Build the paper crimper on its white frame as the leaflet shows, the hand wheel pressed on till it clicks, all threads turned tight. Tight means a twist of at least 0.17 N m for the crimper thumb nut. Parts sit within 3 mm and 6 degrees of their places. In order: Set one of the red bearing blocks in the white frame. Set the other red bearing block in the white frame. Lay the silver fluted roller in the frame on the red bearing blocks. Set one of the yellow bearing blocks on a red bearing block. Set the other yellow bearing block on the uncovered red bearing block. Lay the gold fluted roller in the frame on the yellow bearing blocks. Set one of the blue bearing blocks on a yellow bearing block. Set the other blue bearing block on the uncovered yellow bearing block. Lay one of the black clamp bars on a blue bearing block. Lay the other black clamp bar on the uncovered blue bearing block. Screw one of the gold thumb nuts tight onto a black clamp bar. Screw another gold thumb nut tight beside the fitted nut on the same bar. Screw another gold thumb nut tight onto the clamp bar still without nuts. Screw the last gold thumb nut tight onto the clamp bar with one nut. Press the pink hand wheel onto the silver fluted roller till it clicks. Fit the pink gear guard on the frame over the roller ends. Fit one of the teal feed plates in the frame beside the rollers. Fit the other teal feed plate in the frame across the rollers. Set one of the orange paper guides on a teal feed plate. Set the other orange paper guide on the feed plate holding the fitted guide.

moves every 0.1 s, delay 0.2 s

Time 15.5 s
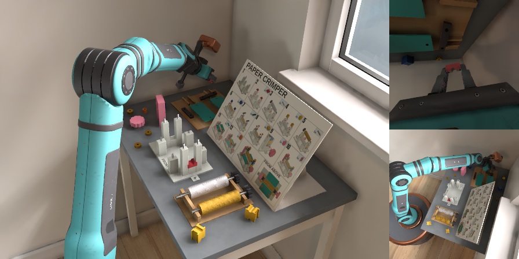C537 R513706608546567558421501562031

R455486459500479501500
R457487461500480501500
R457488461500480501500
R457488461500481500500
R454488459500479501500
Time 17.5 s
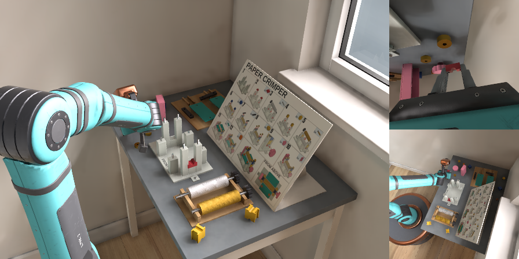C537 R442719540463567564414501449031

R500506499
hold
hold
hold
R500499499500500500510
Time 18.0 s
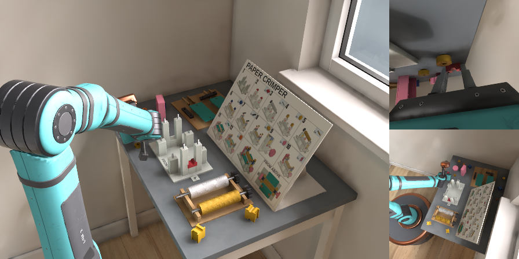C537 R442726539461567563415501447031

R500499499500500500507
R500498499
R500490499499498500500
R499480499498494498500
R497473497493482494500
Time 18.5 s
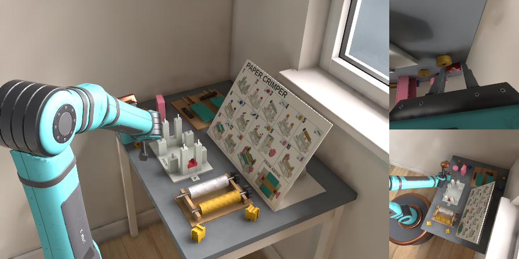C537 R442725539461567563415500447038

R496470495488469489500
R497471493485459484500
R500471492484453479500
R501473493487451476500
R501475496490452476500
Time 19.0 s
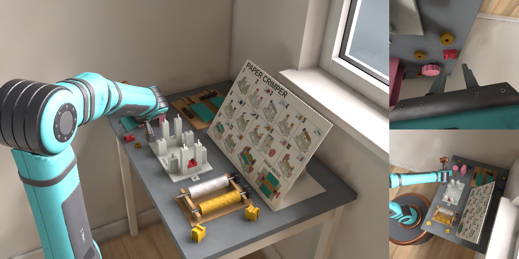C537 R441715538453578541436502423038

R501484499494456477500
R501497501497460479500
R501512503500461479500
R502523503503459478500
R502526503505462480500
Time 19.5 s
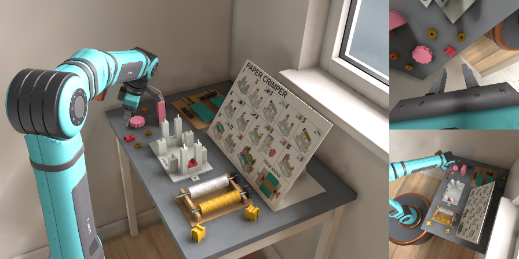C537 R441707537472596501502501400038

R502523501505470485500
R502515501504482491500
hold
hold
hold
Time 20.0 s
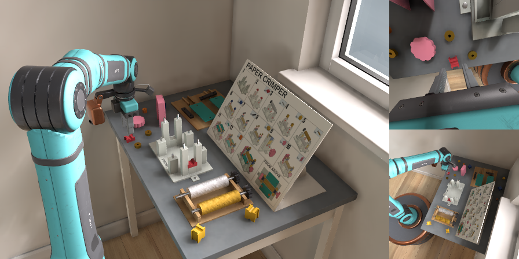C537 R442717538499600499551499414038

hold
R500507498501499500497
R500515498501499500497
R500520498
R500518498
R500511499
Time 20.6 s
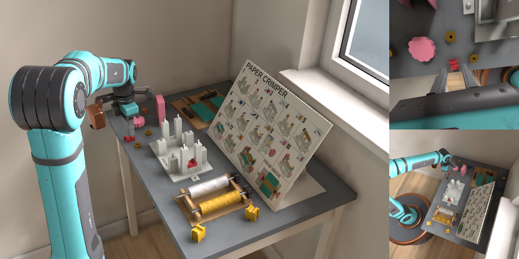C537 R442720538500600500553500415035

R500504499
hold
hold
R500499499500500500465
hold
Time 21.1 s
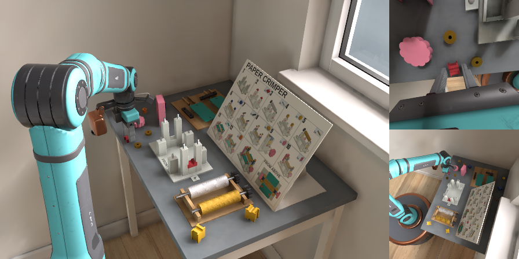C537 R442726538500600500553500415035

hold
hold
R500497499
R500490499
R501480498
R507463497500501500500
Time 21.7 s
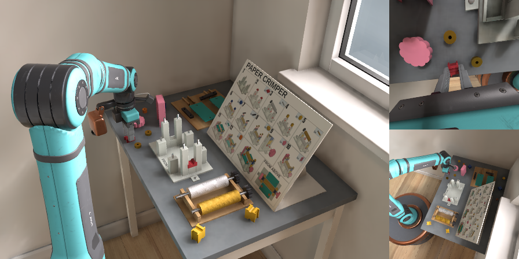C537 R442726538500600500553500415022

R515449495500502500500
R526442492500503500500
R536444489500504500500
R546449487500504500500
R552456485500504500500
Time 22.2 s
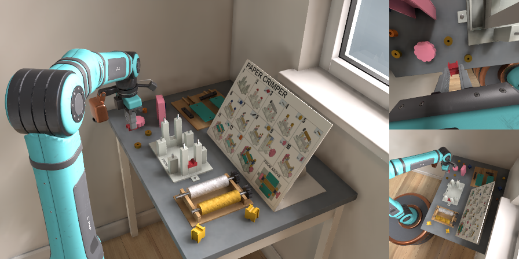C537 R447710537500600500552500414022

R557464484500504499500
R558472483500504499500
R551489485500503499500
R541503488500503499500
R525514493
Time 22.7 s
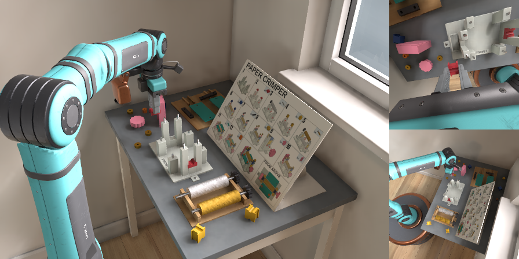C537 R472690530499600500546501411022

R511516496
R502511498
R500505499
hold
hold
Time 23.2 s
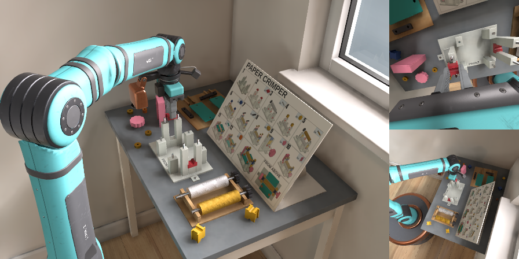C537 R481695528500600500544500410022

hold
R499501498
R499504498
R499508498
R499512499
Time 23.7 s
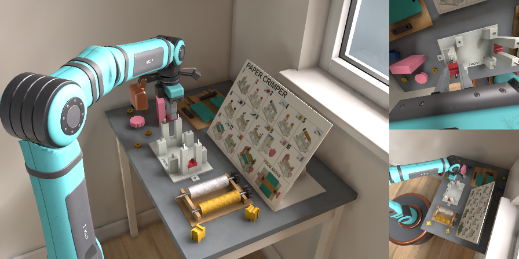C537 R481696528500600500544500410022

R500522499
R500533499
R500539499
R499538499
R499529499
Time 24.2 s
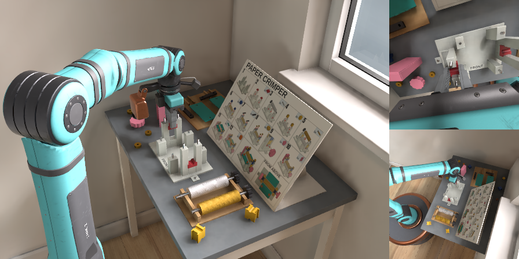C537 R481706528500600500544500410022

R500517498
R500507498
hold
hold
hold
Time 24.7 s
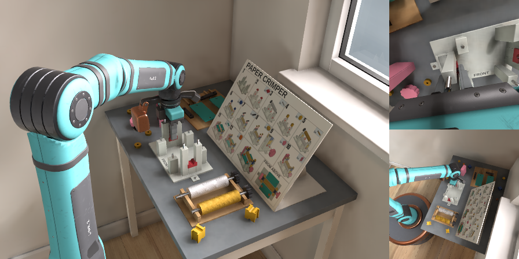C537 R480716528500600500544500410022

R499499499500499500527
hold
hold
hold
R500493499
R500482499
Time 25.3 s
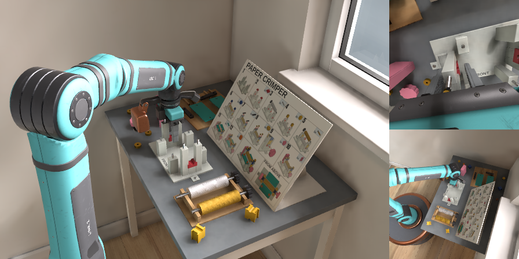C537 R480716528500600500545500411049

R500464499500502500500
R501445499500505500500
R504434493500517499500
R510434483500536498500
R516446471501551498500
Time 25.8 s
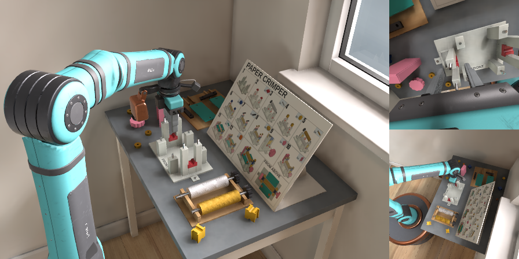C537 R480703528500600500541500409049

R521463461500559498500
R523480456500561497500
R523492456499561497500
R522500457498561497500
R522504458498561498500
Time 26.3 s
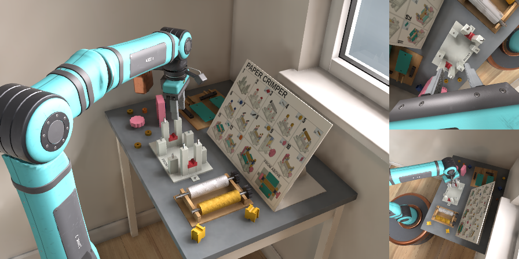C537 R488684514503600499463500407049

R521508459498561498500
R520511460497561498500
R519514461497561499500
R518517461497561500500
R518520461497561500500
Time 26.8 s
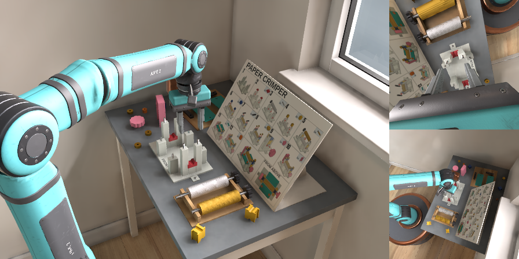C537 R498687496502600492403500476049

R518524461497561500500
R518529462497560501500
R518536464498556501500
R514536471498547501500
R509531481499533500500
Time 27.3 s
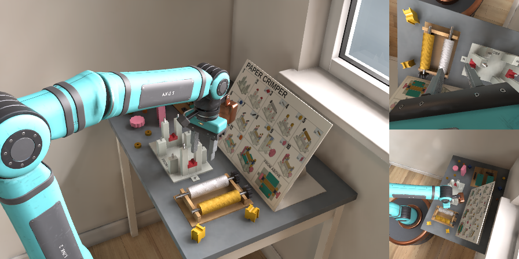C537 R507698479491599491424499565049

R504521491499519500500
R501511497
hold
hold
R499499499
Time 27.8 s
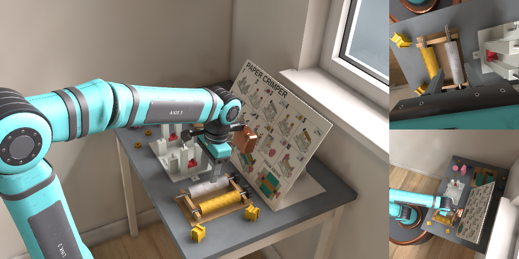C537 R510709472487599494456500590049

hold
hold
hold
R499500500
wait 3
R499505500
R499513500
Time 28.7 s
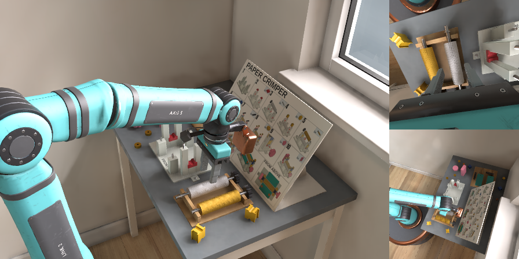C537 R510710472488599494455500589049

R499524500
R500529499
R500526499
R499519499
R499510500
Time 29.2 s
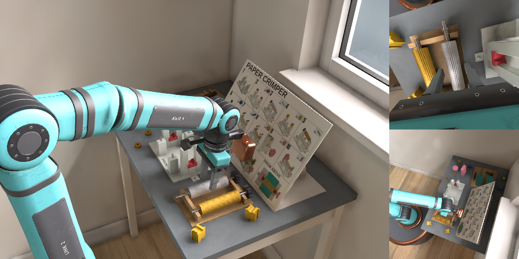C537 R510718473487599493455500589049

hold
hold
hold
R500499499500500500460
R500499499500500500460
R500499499500500500460
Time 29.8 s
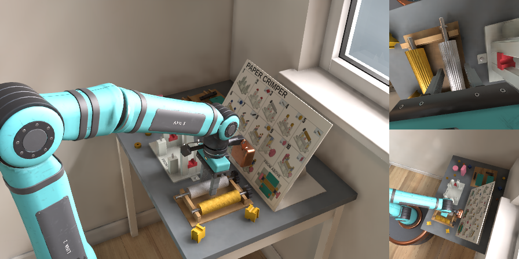C537 R510722473487599494455500589049

R499499499500500500490
R499498499500500500490
R499490500500500500490
R499478500500499500500
R498458504500491500500
R495441508500481500500
